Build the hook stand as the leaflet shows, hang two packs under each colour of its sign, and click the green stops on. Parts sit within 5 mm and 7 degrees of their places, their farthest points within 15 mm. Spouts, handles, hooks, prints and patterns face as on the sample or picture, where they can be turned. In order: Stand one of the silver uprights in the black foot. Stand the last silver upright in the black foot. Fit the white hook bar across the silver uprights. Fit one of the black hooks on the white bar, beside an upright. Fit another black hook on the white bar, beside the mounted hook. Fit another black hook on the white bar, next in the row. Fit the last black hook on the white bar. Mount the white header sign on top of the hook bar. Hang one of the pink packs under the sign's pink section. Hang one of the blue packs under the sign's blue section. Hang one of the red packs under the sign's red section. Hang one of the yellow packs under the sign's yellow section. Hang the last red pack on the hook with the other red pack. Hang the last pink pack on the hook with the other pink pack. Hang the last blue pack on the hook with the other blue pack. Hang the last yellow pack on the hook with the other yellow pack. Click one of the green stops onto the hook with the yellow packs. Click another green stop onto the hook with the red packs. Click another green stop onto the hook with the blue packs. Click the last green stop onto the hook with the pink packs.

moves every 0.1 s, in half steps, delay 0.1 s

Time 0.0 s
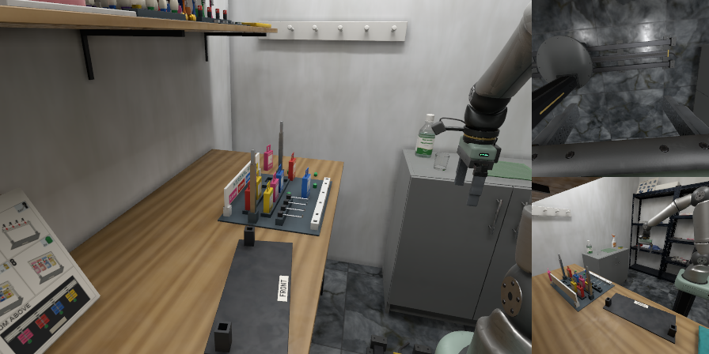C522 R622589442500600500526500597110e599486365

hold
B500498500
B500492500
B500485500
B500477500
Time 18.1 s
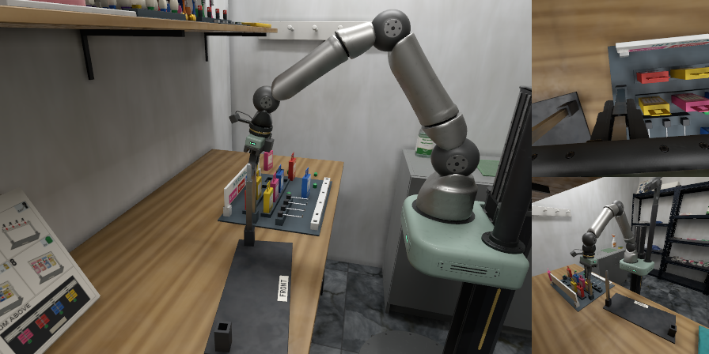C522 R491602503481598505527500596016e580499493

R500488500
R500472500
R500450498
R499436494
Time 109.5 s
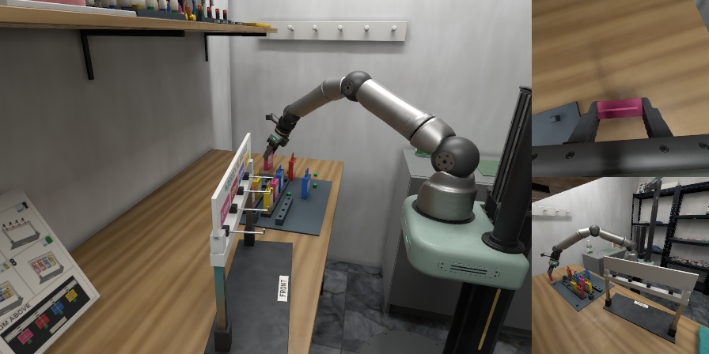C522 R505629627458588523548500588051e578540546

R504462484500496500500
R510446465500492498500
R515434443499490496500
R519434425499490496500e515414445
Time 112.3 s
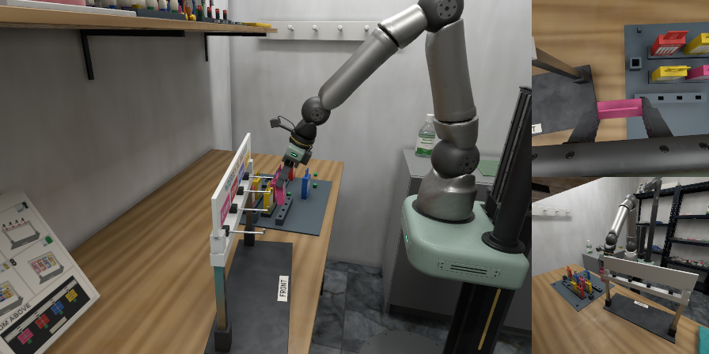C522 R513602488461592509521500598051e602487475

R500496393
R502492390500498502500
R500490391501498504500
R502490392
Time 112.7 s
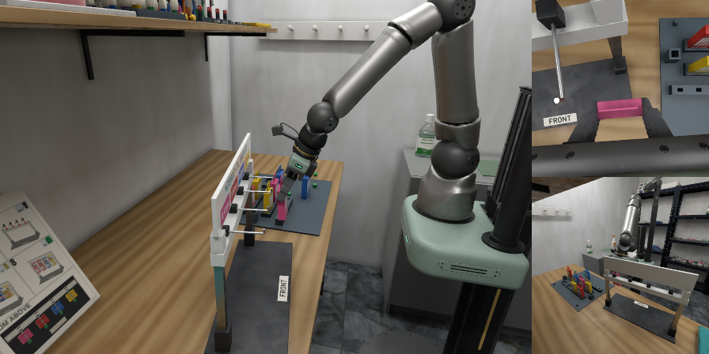C522 R513601461459591508518500598051e603487467

R502488392499498502500
R502486392500496502500
R500484393501498504500
R500484393501498504500
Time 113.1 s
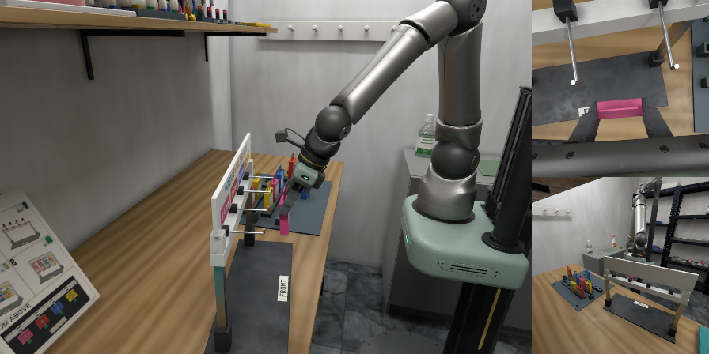C522 R513598437457590507516500599051e604488458

R500482393
R498482391499498502500
R494482392499496504500
R490482393499496504500e493520448
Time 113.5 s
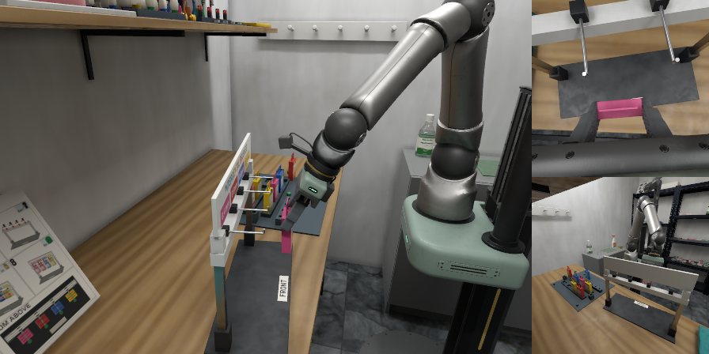C522 R513594413455589507515500599051e604491449

R482484401501496504500
R472488412501494504500
R469492433500494502500
R473496457498494500500
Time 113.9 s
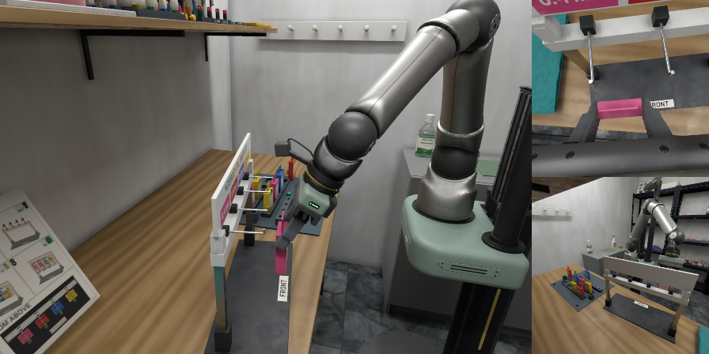C522 R509591393453588506512500599051e601496438

R483500480
hold
hold
R500500500
hold
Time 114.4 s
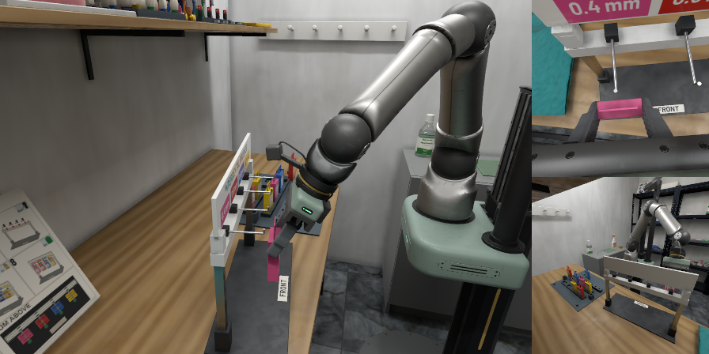C522 R506591388453588504510501600051e598498435

R494502499
R485508499502500501500
R473510498
R459506500500502500500
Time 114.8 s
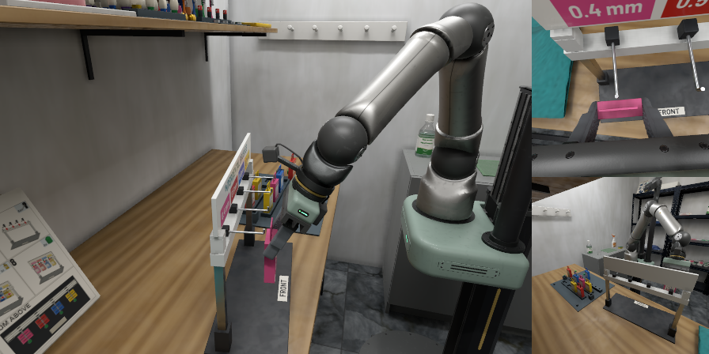C522 R503592388452588505510500600051e596499434

R452506506
R452508506
R460510504
R470510503
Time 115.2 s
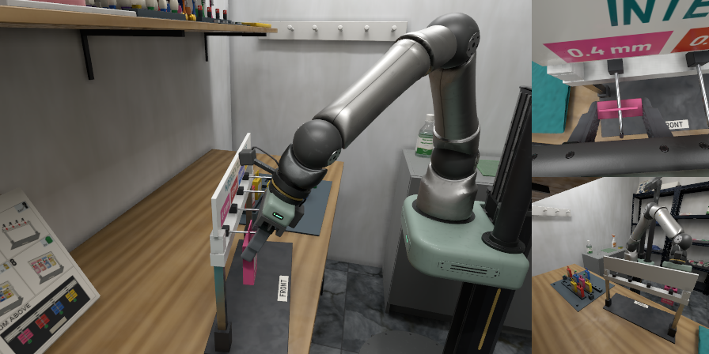C522 R493594389453588505511500599051e590504433

R480506503499500502513
R492504502
R498502500500500500500
R500500500
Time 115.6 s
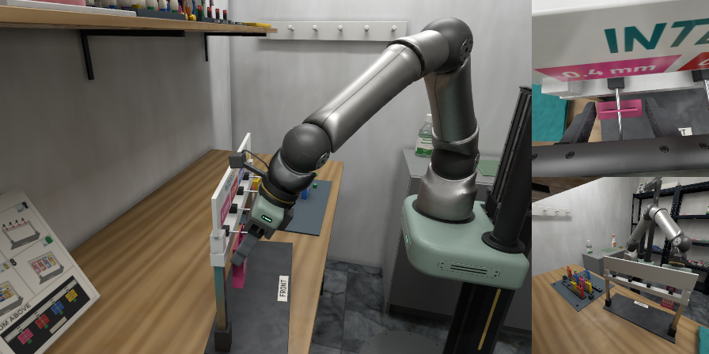C522 R490595389452587505510500599064e587506432

R504494499
R510482498
R520462499
R533442500
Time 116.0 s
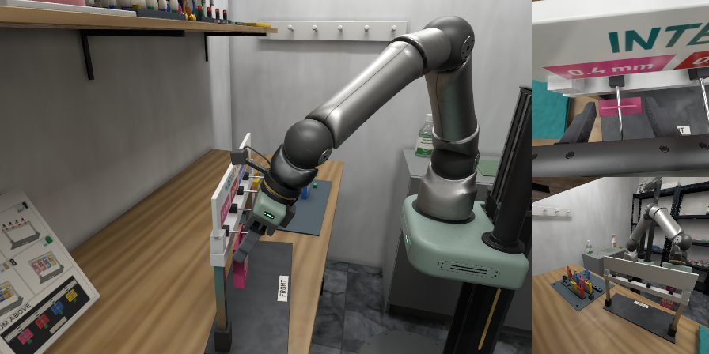C522 R491592389452588505511500599064e588505432

R546432509501502494500
R550434529499504488500
R547446556498506484500
R539458583500506482500
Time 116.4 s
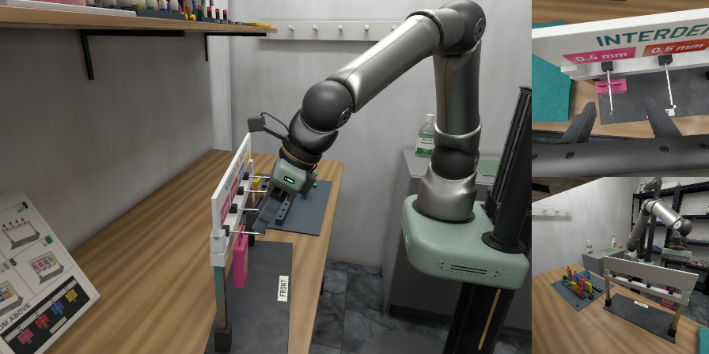C522 R501578394457590505512500599064e595498439

R524474599500506484508
R510486607499506488500
R501494611500506490500
R494500611500504492500
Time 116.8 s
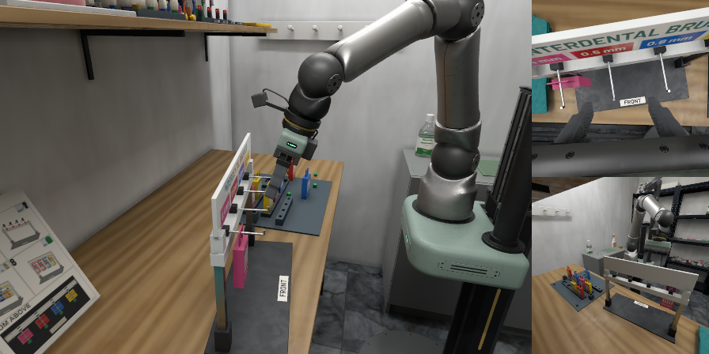C522 R506573416467594506517499599072e600491452

R492506609501502496500
R492510609501502498500
R492512611501504498500
R494516611
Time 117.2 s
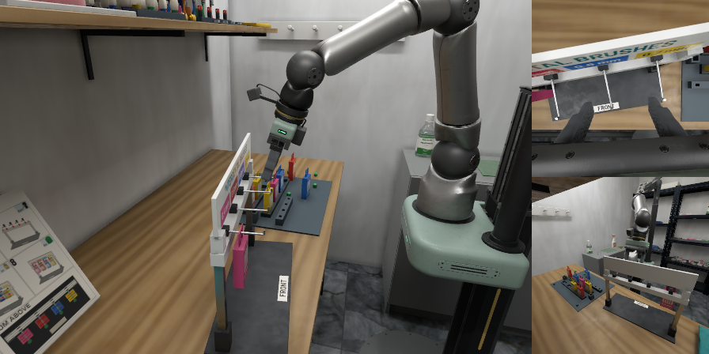C522 R504574440470595507519498598072e602488461

R498518608500502500500
R500522607500502500500
R502524607500502500500
R505526606
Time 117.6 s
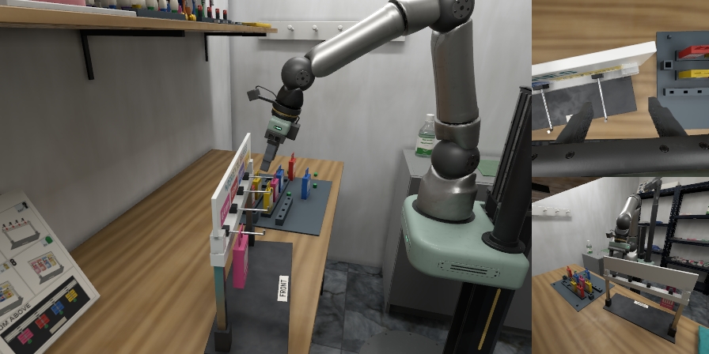C522 R503578461471595508520498598072e603487467

R510526607500502502500
R512528606
R515532603500502502500
R517534603500502502500
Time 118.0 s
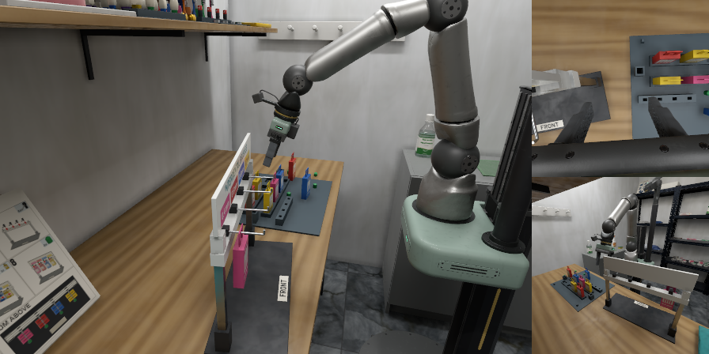C522 R505585487470595508521499598072e602487473

R520534604500502502500
R521534602500502502500
R523536601501502504500
R525538601501502504500
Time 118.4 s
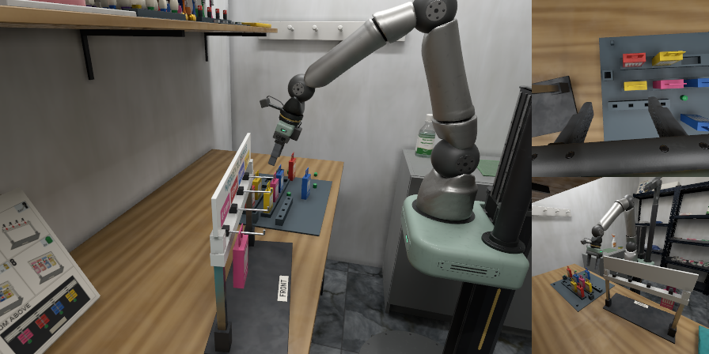C522 R509593510468595508523499597072e600488479

R527538601
R526540599500502502500e477514539
R526542597501502504500
R528542596501502504500
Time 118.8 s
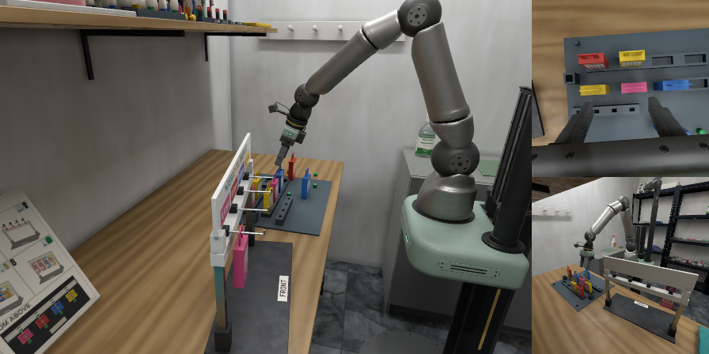C522 R515602532467594509524499597072e595490487

R527542594
R523542585501502504500
R518536566
R513524544
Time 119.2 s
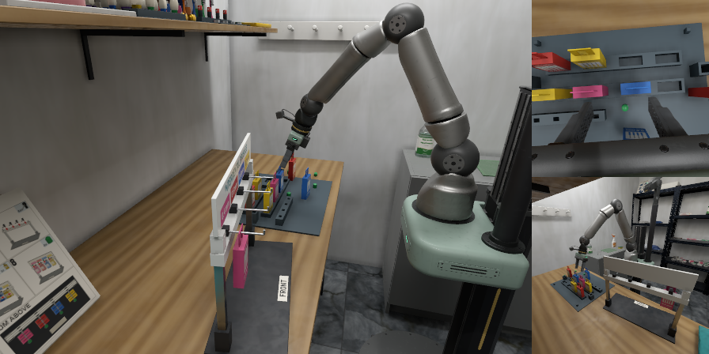C522 R520611552464593510526500597072e591494500

R506514523500502500500
R502506508
R500502500500500500500
hold
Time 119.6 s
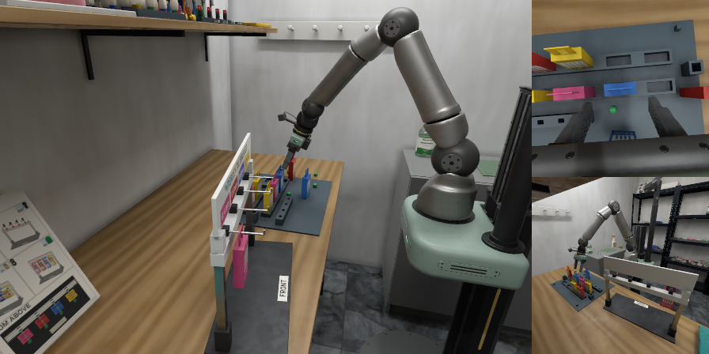C522 R522614556464593510526500596072e590497505

R500500500
R500504500
R496510501
R488524503
R483536506
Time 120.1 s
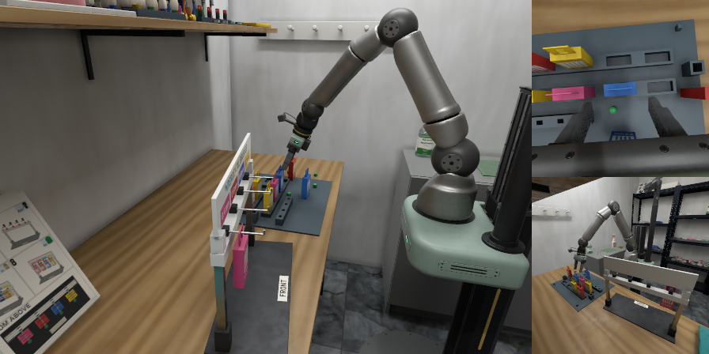C522 R521615556464593510526500597072e590497506

R482544509
R481546507
R484540504
R490528502
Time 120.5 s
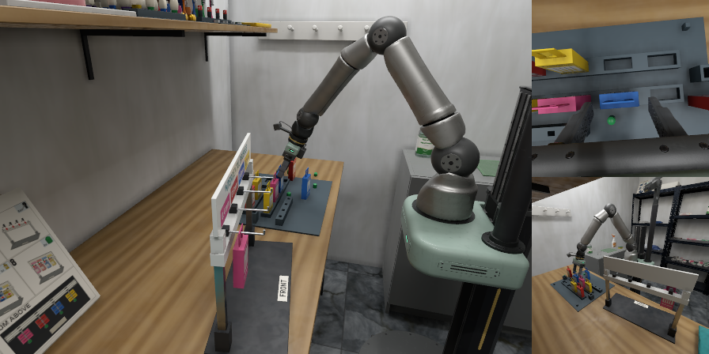C522 R517624558464593510526500597072e584502511

R494516501
hold
hold
R500498500500500502477
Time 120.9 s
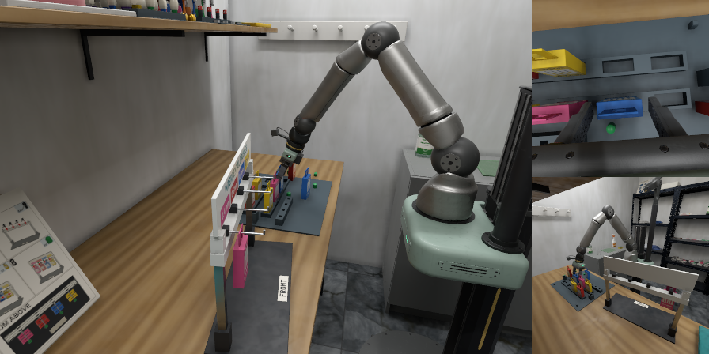C522 R516628558464593510526500597072e582505514

hold
R500500500500500500500
R500500500500500500496
hold
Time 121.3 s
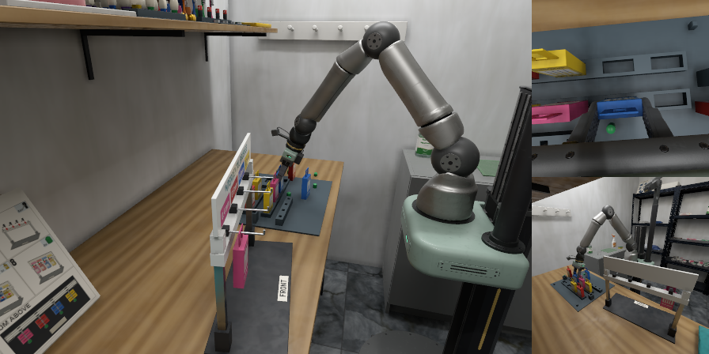C522 R516628558464593510526500597051e582505514

hold
R500498500
R500488500
R502474500
R512458491500498498500
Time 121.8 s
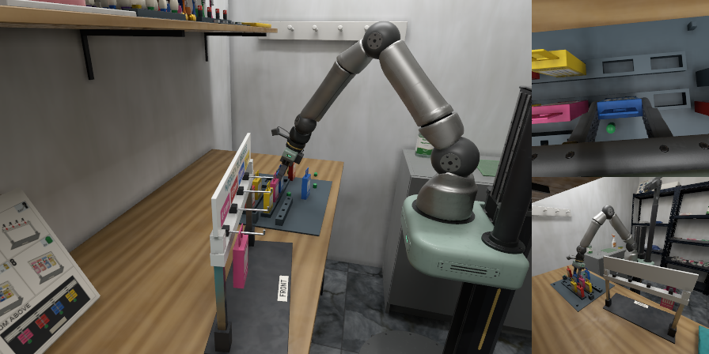C522 R516627558464593510526500597051e583504514

R524446480499498496500
R537444456499498494500
R541452432498496492500
R532466412498494492500
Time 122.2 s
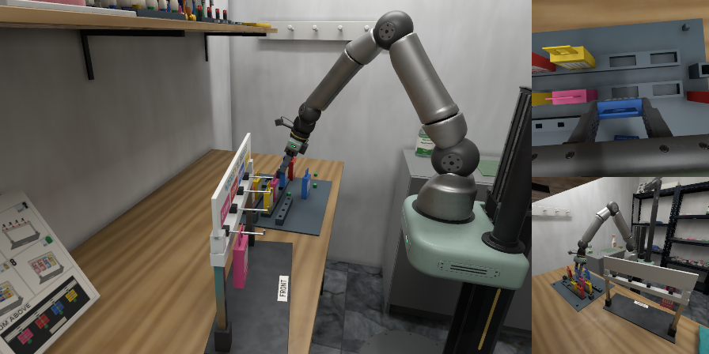C522 R519617555465593509525500597051e589497505

R517480401499494494500
R501492395499494496500
R492498393500494498500
R486500392500494498500
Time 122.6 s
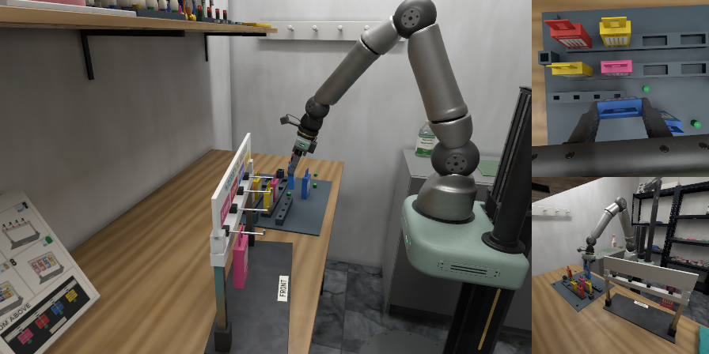C522 R525611532469595507521499598051e596491492

R484498395500494500500
R482494395498494500500
R482490395499494502500
R484488395
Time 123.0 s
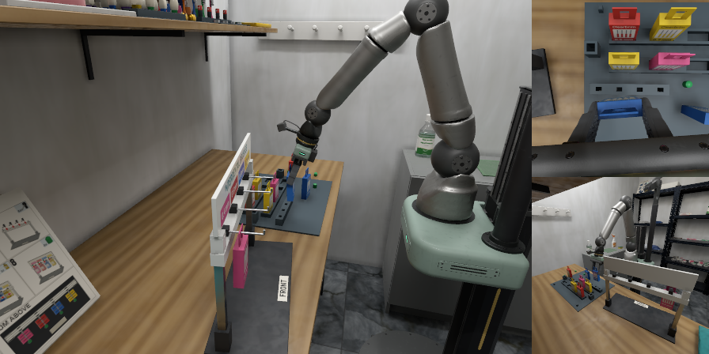C522 R522610508469595506516500599051e598489482

R484484395500496502500e512496450
R484480395
R485478397500496502500
R487476398
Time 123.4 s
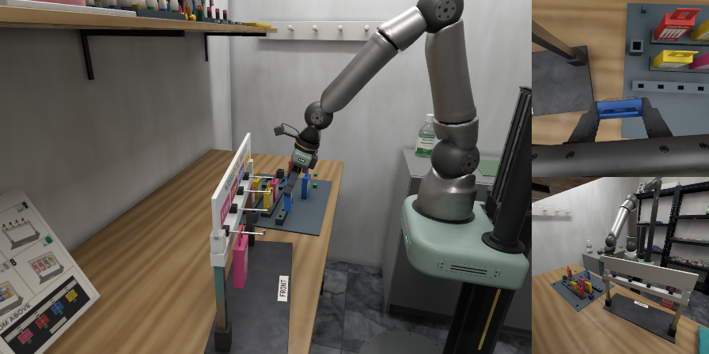C522 R519607485468594505514500599051e601488472

R487474396499498502500
R487470396499498504500
R487468398
R488468400500498502500
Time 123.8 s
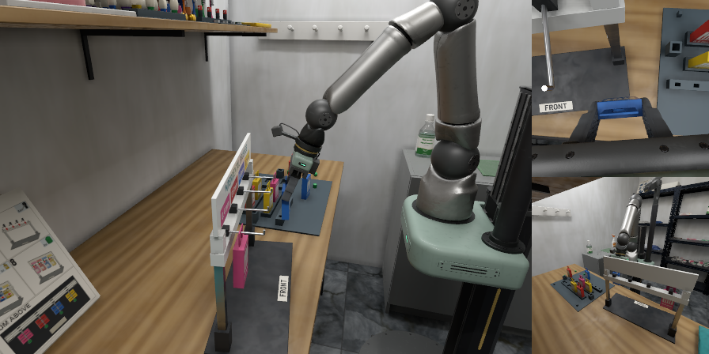C522 R516602465466594504512500599051e604487465

R486470401500498502500
R485472407
R484474419500498502500
R484482444
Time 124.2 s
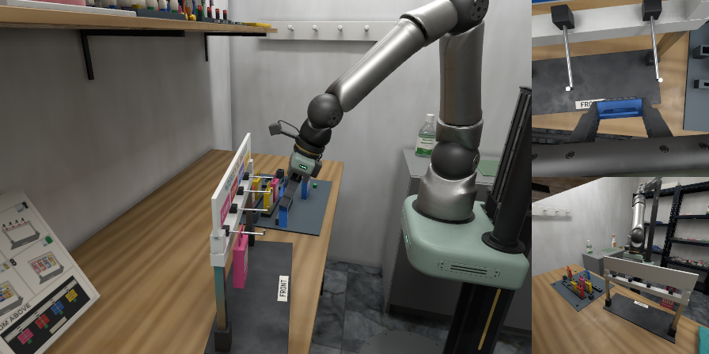C522 R513594441464593504511500599051e605488458

R488490466
R492496485499500502500
hold
hold
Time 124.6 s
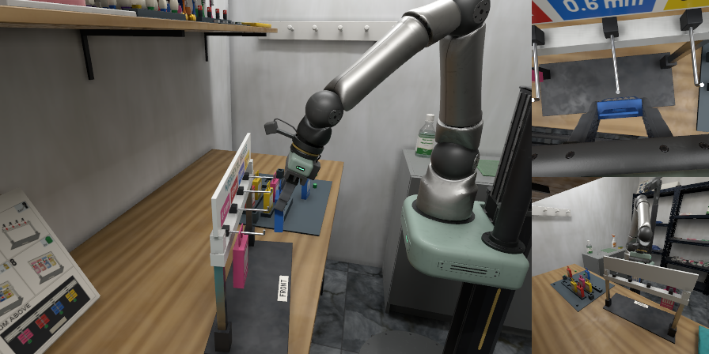C522 R510591432463593504510500599051e604489455

hold
R492506500500500498500
R479510499
R461508501
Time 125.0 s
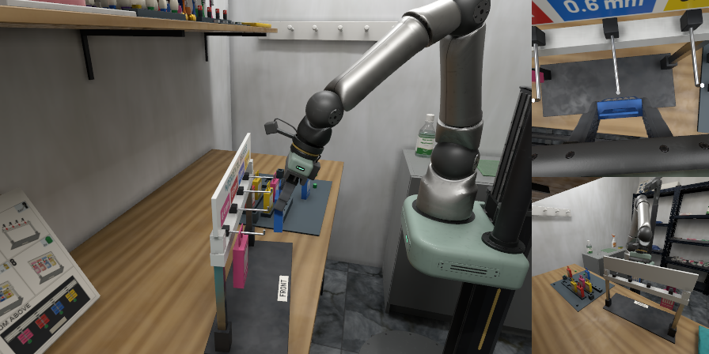C522 R510591432463593504510500600051e604489455

R451504504
R452506506
R458510504
R466510504
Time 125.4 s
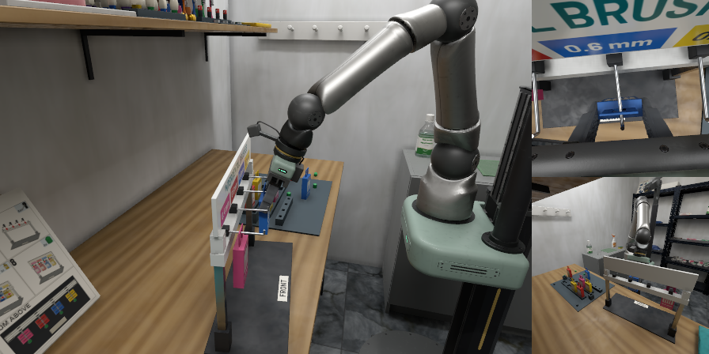C522 R500593433464593504510500599051e596492452

R474510504500500500513
R486506501
hold
hold
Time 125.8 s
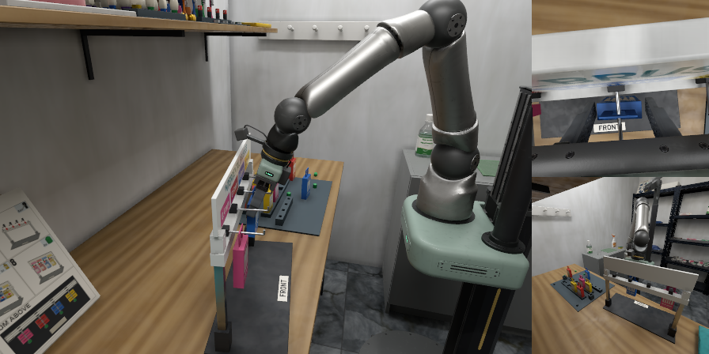C522 R495595433464593504510500600064e591495450

R502498500
R504488499
R510474500
R519450502
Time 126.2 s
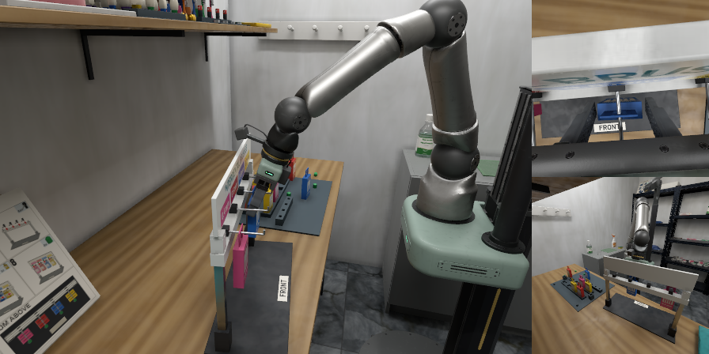C522 R495594433464593504510500600064e592495451

R526434506
R528432522
R525442541501500498500
R516462566
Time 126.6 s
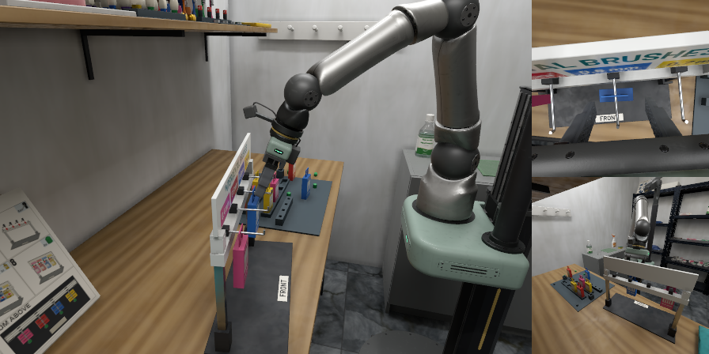C522 R499583434463593503510500600064e601490456

R511484586503502495500
R506502599503502495500
R503514604503502495508
R499522605503502495500
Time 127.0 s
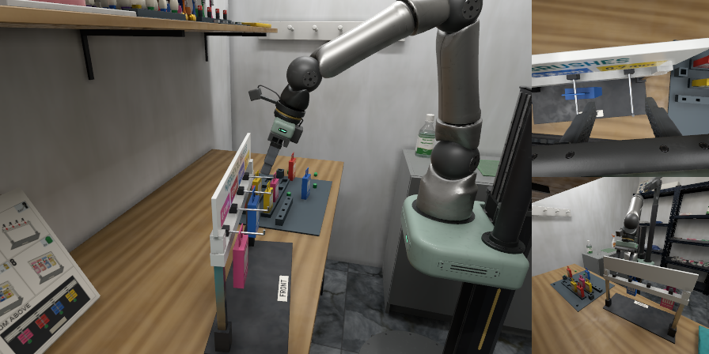C522 R503577453466594505511498599064e605487464

R499526603e486502512
R501530603503502497500
R502532600503502497500
R504534602503502497500
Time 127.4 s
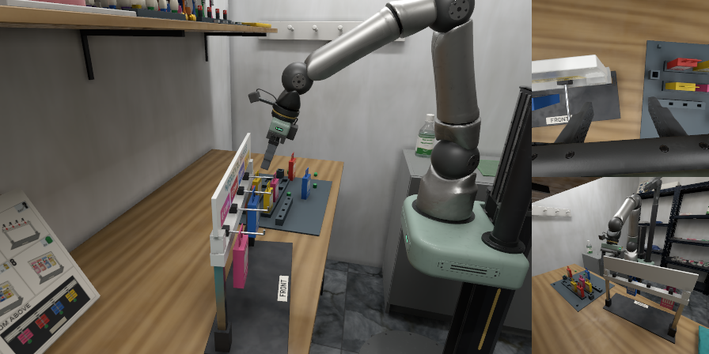C522 R502582473468595507511496599072e602487467

R510534600501504498500
R518532599501504498500
R526530599501504498500
R534526597502504500500
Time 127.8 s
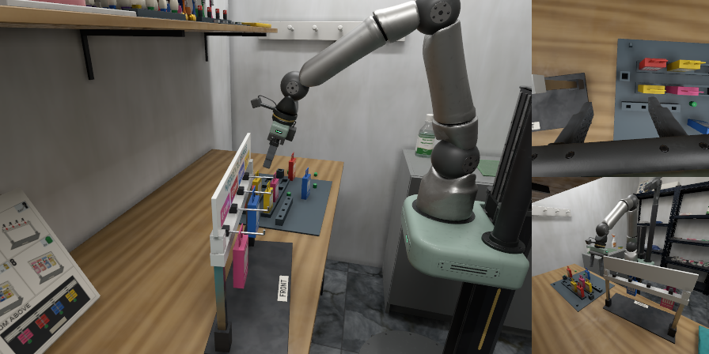C522 R504589495471595509514495599072e597489472

R540524597500506502500
R540522595500506502500
R540522595500506502500
R540522595499506502500
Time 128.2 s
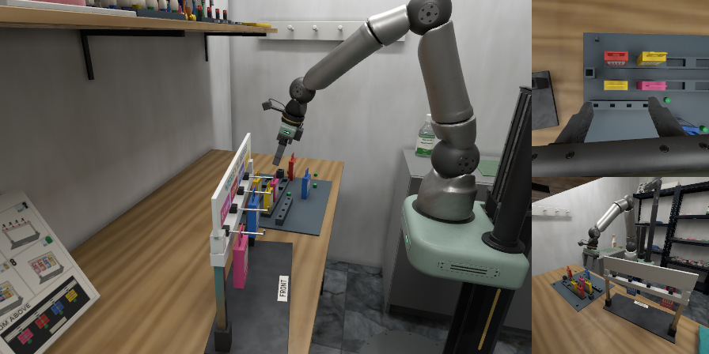C522 R513595520471595511518494598072e596489479

R538520598499504504500
R536520596499504502500
R534522597499506502500
R533522599499506504500
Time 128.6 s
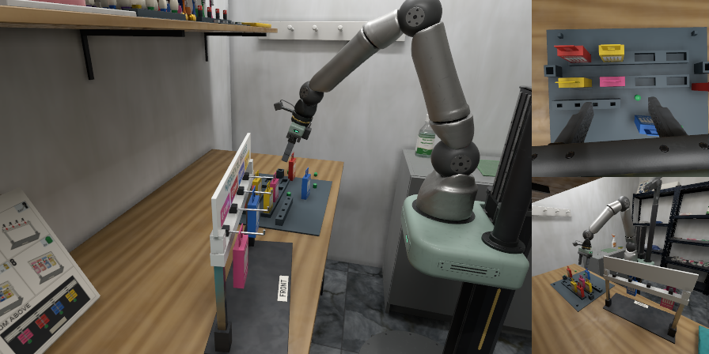C522 R520599538469594511521495598072e595490488

R533522599499504504500e484518551
R530522598499504502500
R530522598499504502500
R531522600499506504500
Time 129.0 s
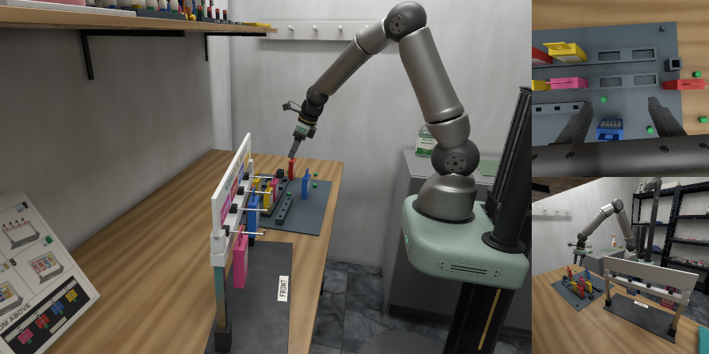C522 R528605563467594511525497597072e591494500

R530524598499506504500
R524526591499504502500
R520526580499504502500
R513520554
